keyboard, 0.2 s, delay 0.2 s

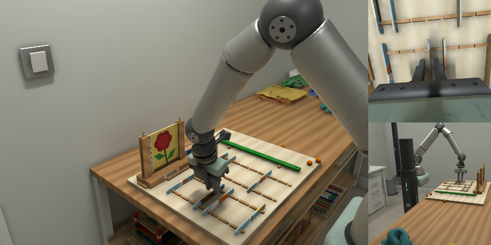R 77 543 744, 19 96 20, 73 0 -69, 20. Base. Camera 593, -1 40 92, 100 2 0

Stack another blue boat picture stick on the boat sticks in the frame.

> f1
